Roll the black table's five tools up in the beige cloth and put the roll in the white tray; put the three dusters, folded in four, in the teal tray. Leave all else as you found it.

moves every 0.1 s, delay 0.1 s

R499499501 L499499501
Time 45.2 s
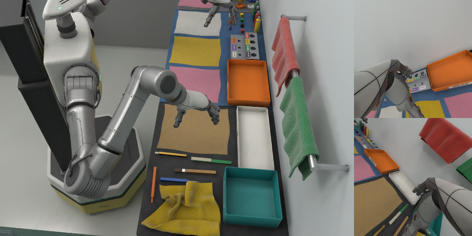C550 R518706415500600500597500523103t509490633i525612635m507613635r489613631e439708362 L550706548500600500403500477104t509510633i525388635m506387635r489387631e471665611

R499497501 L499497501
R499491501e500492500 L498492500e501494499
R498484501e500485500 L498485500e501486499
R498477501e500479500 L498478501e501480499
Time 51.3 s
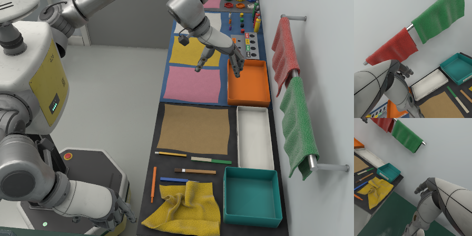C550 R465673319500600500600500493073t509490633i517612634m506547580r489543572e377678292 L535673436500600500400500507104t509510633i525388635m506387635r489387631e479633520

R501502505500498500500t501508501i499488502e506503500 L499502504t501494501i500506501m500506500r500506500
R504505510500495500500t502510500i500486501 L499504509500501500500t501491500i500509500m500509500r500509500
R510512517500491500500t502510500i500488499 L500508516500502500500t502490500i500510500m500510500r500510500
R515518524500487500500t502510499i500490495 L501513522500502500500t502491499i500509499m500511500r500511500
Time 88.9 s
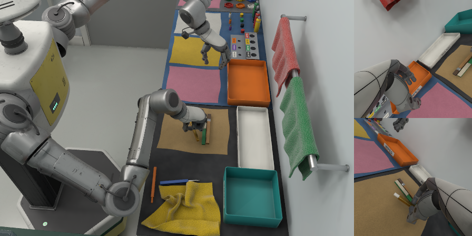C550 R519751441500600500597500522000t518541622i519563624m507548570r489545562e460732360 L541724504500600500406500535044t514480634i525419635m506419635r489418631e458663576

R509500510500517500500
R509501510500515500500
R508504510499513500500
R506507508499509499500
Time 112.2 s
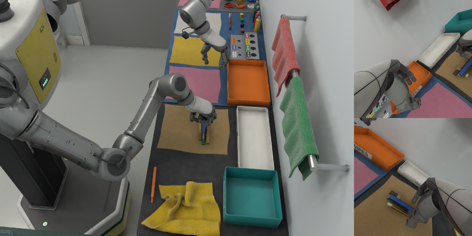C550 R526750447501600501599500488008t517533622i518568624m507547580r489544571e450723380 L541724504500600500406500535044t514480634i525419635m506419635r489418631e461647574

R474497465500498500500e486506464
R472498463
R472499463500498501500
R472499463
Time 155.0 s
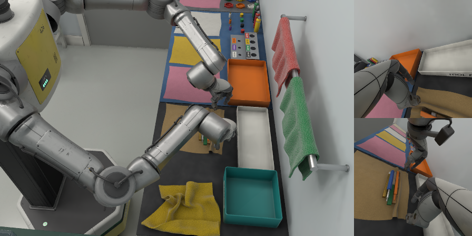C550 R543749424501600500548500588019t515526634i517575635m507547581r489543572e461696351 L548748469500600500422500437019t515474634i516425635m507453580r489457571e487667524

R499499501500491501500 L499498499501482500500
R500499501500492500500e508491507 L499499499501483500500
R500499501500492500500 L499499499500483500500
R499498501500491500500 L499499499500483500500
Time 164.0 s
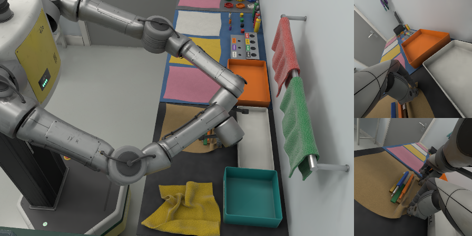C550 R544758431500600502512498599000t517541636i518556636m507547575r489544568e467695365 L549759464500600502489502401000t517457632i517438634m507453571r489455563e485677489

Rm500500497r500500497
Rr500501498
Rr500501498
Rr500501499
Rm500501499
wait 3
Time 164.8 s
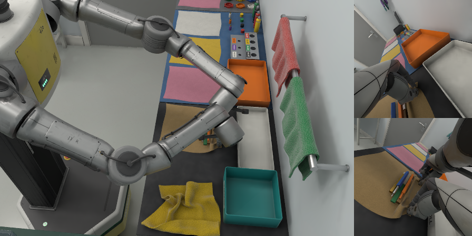C550 R544758431500600502512498599000t517541636i518556636m507548571r489545564e467695365 L549759464500600502489502401000t517457632i517438634m507453571r489455563e485677489

hold
Rt502513496i502490496 Lt499498500i500502500m500500501
Rt502519494i503485494 Lt500493498i501507498
Rt503523492i504480492m500500498r500501498 Lt501489496i502511496m500499499r500500499
Rt503522492 Lt501489496i502511496m500499498r500499498
Rt503522492m500500497r500501498 Lt501489496m500499497
Rt503523492r500501498 Lt501489496r500499498
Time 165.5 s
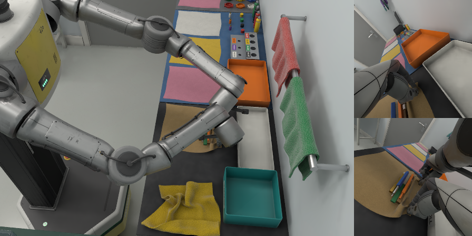C550 R544758431500600502512498599000t517541636i518556636m507548570r489546562e467695365 L549759463500600502489502401000t518456632i518440634m507452570r489454562e485677489

Rt503523492 Lt501489496i502511496m500500498
Rt503523492 Lt501488496
Rt503523492 Lt501488496
Rt503523492 L498499501t501488496
R498500501t503523492 L498498501t501488496i502512496
R498498501t503523492 L498497501t501488495
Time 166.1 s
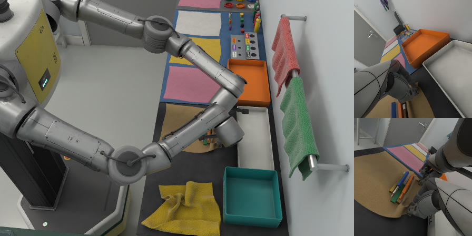C550 R544758431500600502512498599000t517541636i518556636m507548568r489547560e467695365 L549759464500600502489502401000t518455633i518439634m507452568r489453561e485677490

R498497500t503523492 L498495501t501488495i502513495
R498495500t503523492 L497494502t501487495
R498494500t503523492 L497493502t501487495
R497493500t503523492 L496492501t501487495
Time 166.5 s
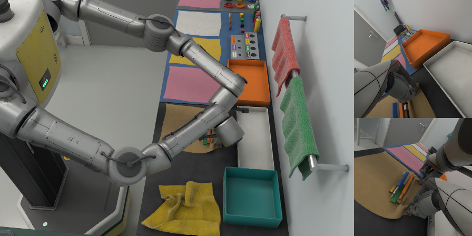C550 R544757431500600502512498599000t517541636i518556636m507548568r489547560e467695364 L549757464500600503489502401000t518455633i518440634m507452568r489453561e485676492

R497492500t503523492 L495492502t501487495
R497492500t503523492 L494492502t501487495
R497492500t503523492 L495492502t501487495
R496492500t503523492 L495492501t501487495
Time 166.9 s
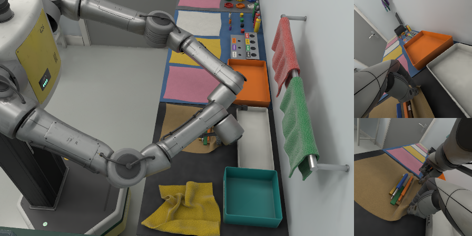C550 R543754431500600502512498599000t517542636i518556636m507548568r489547560e467694362 L547754464500600502489502401000t518455633i518440634m507452568r489453561e486675495

R497493500t503523492 L495493502t501487495
R497495500t503523492 L496495502t501487495
Rt503523492 L498497501t501487495
Rt503523492 L498498500t501487495
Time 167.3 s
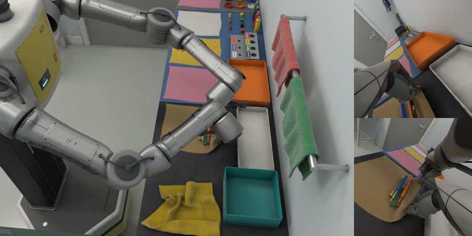C550 R542752431500600502511498599000t517542636i518556636m507548568r489547560e467694361 L546752465500600502489502401000t518455633i518440634m507452568r489453561e487674497

R499499500t503523492 Lt501487495
Rt503523492 Lt501487495
Rt503523492 Lt501487495
Rt503523492 Lt501487495
Rt503523492 Lt501487495
Rt503523492 Lt501487495
Rt503523492 Lt501487495
Rt503523492 Lt501487495
Rt503523492 Lt501487495
Rt503523492 Lt501487495
R498498500t503523492 L498498501t501487495e499505497
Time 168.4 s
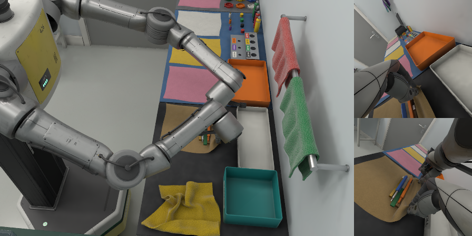C550 R542752431500600502512498599000t517542636i518556636m507548568r489547560e467693361 L546752465500600502489502401000t518455633i518440634m507452568r489453561e487674497

R498497500t503523492 L498497501t501487495
R496495500t503523492 L496496502t501487495
R494493501t503523492 L494493502t501487495
R493492501t503523492e501495496 L492492502t501487495
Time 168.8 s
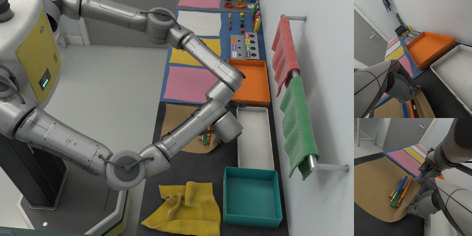C550 R541751431500600502512498599000t517542636i518556636m507548568r489547560e466693359 L545751465500600502489502401000t518455633i518440634m507452568r489453561e487674500

R492491501t503523492 L491491502t501487495
R491491501t503523492 L490492501t501487495
R490493501t503523492 L489493501t501487495
R489495501t503523491 L489494501t501487495
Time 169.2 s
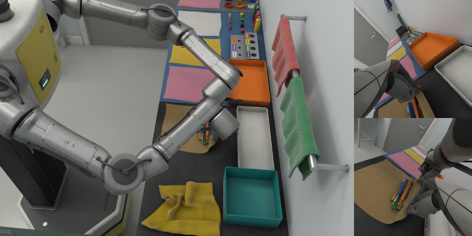C550 R538748431501600502512498599000t517542636i518556636m507548568r489547560e465692356 L542748465500600502489502401000t518455633i518440634m507452568r489453561e487673504

R488496501t503523491 L488496502500500500500t501487495
R488497501t503523492 L488498502t501487495e501496504
R488498502t503523492 L488499502t501487495e502494501
R487500502t503523492 L488499502t501487495e501494503
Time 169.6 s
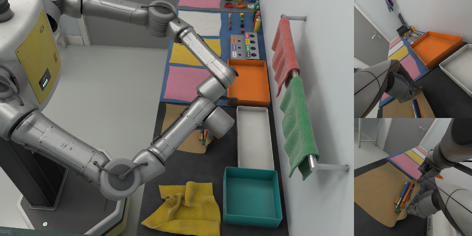C550 R534747432501600502512498599000t517542636i518556636m507548568r489547560e463693352 L537747466501600502488502401000t518455633i518440634m507452568r489453561e488671507

R487502501t503523492 L488501502t501487495e501498501
R488503501t503523492 L488503501t501487495e500499501
R489504501500500501500t503523492 L489505501t501487495
R490506501t503523492 L490505501t501487495e500500499
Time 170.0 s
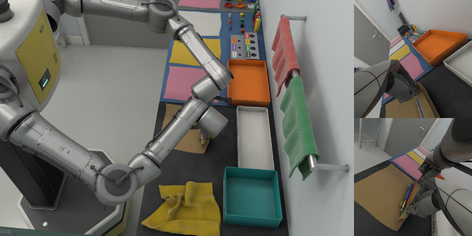C550 R529748432500600502512498599000t517542636i518556636m507548568r489547560e461695350 L533748466501600502488502401000t518455633i518440634m507452568r489453561e488670509

R491506501t503523492 L491506502t501487495e500500499
R492507501t503523492 L492506501t501487495e500500498
R493507501t503523492 L493507501t501487495e500500497
R494506501t503523492 L494506501t501487495e500501496
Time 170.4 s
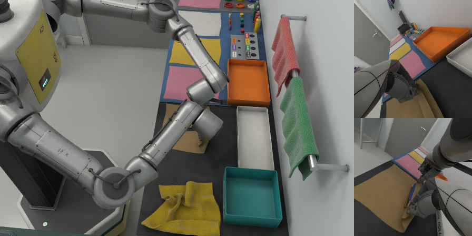C550 R526751432500600502512498599000t517542636i518556636m507548568r489547560e459697349 L529751466500600502489502401000t518455633i518440634m507452568r489453561e488669509

R495505501t503523492 L495505501t501487495
R496504500t503523492 L496504501t501487495
R497503500t503523492 L497503501t501487495
Rt503523492 Lt501487495
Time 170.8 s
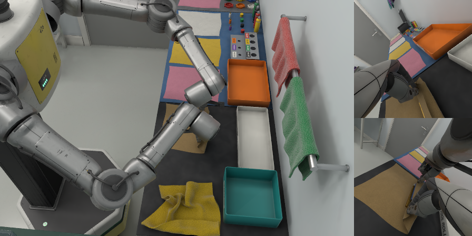C550 R524753433500600502512498599000t517542636i518556636m507548568r489547560e459698349 L528753467500600502489502401000t518455633i518440634m507452568r489453561e488670509

Rt503523491 Lt501487495
Rt503523491 Lt501487495
Rt503523492 Lt501487495
Rt503523492 Lt501487495
Rt503523492 Lt501487495
Rt503523492 Lt501487495
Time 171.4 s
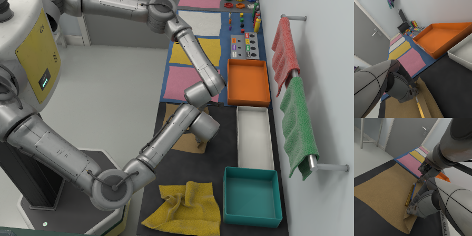C550 R524754433500600502512498599000t517542636i518556636m507548568r489547560e459698349 L528754467500600502489502401000t518455633i518440634m507452568r489453561e488670509

Rt503523492 Lt501487495
Rt503523492 Lt501487495
Rt503523492 Lt501487495
Rt503523492 Lt501487495
Rt503523492 Lt501487495
Rt503523492 Lt501487495
Rt503523492 L499499500t501487495
Rt503523492 Lt501487495
Rt503523491 Lt501487495
Rt503523491 Lt501487495
Rt503523492 Lt501487495
Rt503523492 Lt501487495
Rt503523492 Lt501487495
Rt503523492 Lt501487495
Rt503523492 Lt501487495
Rt503523492 Lt501487495
Rt503523492 Lt501487495
Rt503523492 Lt501487495
Rt503523492 Lt501487495
Rt502519492i503483493r500500501 Lt501490496i502511496m500500501
Rt500506496i501497498m500499505r500498504 Lt499501499i500501499m500502504r500502504
Rt499491498i499512500m500500506r500497507 Lt498513501i499491501m500500506r500503507
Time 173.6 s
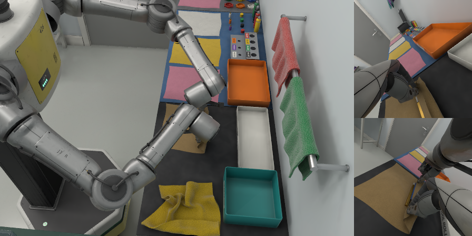C550 R524754433500600502512498599000t517542636i518556636m507548568r489546561e459698349 L528754467500600502489502401000t518456633i518440634m507452568r489453561e488670509

Rt498486499i498518500m500498509r500499506 Lt497516501i498486501m500501507r500502506
Rt497484500i498519500m500500504r500499506 Lt497516502r500501506
Rt499491500i499510500m500500502r500499505 Lt499508501m500500502r500500505
Rt500498500i500502500m500500502 Lm499500502
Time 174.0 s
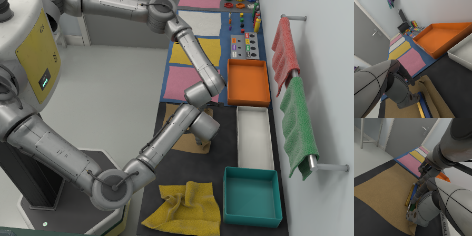C550 R524754433500600502512498599018t515527634i516575635m507547576r489544570e459698349 L528754467500600502489502401017t515473634i516426635m507453576r489456570e488670509

Rm500500502 Lm499500502r500500502
Rm500500502 Lt500499500m500500502
Rm500500502 L499500501m500500502
R498500500 Lm500500502
